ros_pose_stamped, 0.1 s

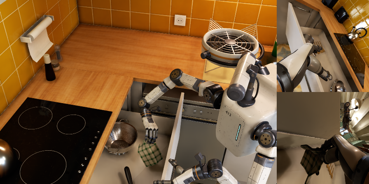R 324 -345 788, 35 37 -86, 0 92 39, 11, tips 17 33 124, 21 59 125, 4 60 125, -13 61 122, -28 57 109. L 504 26 1035, 26 -91 -32, -87 -37 32, 96, tips 15 12 123, 21 -106 124, 4 -106 125, -13 -107 122, -28 -104 102. Camera 1048 718 2176, -40 -67 -62, -86 51 0
right_pose: {position: {x: 0.3237, y: -0.3445, z: 0.7878}, orientation: {x: 0.036, y: 0.964, z: 0.197, w: 0.175}}
right_gripper: {position: 0.0112}
right_thumb: {thumb_x: 0.0165, thumb_y: 0.0333, thumb_z: 0.1236}
right_index: {index_x: 0.0213, index_y: 0.0588, index_z: 0.1253}
right_middle: {middle_x: 0.0042, middle_y: 0.0602, middle_z: 0.1254}
right_ring: {ring_x: -0.0128, ring_y: 0.0607, ring_z: 0.1221}
right_little: {little_x: -0.0280, little_y: 0.0568, little_z: 0.1092}
left_pose: {position: {x: 0.5039, y: 0.0257, z: 1.0349}, orientation: {x: 0.724, y: -0.370, z: 0.398, w: 0.425}}
left_gripper: {position: 0.0960}
left_thumb: {thumb_x: 0.0150, thumb_y: 0.0120, thumb_z: 0.1231}
left_index: {index_x: 0.0211, index_y: -0.1056, index_z: 0.1242}
left_middle: {middle_x: 0.0040, middle_y: -0.1062, middle_z: 0.1253}
left_ring: {ring_x: -0.0126, ring_y: -0.1069, ring_z: 0.1215}
left_little: {little_x: -0.0282, little_y: -0.1044, little_z: 0.1022}

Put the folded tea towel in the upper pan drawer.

right_pose: {position: {x: 0.3164, y: -0.3356, z: 0.7779}, orientation: {x: 0.016, y: 0.979, z: 0.167, w: 0.116}}
right_gripper: {position: 0.0000}
right_thumb: {thumb_x: 0.0158, thumb_y: 0.0574, thumb_z: 0.1144}
right_index: {index_x: 0.0201, index_y: 0.0419, index_z: 0.1183}
right_middle: {middle_x: 0.0046, middle_y: 0.0522, middle_z: 0.1220}
right_ring: {ring_x: -0.0121, ring_y: 0.0592, ring_z: 0.1212}
right_little: {little_x: -0.0279, little_y: 0.0577, little_z: 0.1092}
left_pose: {position: {x: 0.5038, y: 0.0258, z: 1.0350}, orientation: {x: 0.724, y: -0.370, z: 0.398, w: 0.425}}
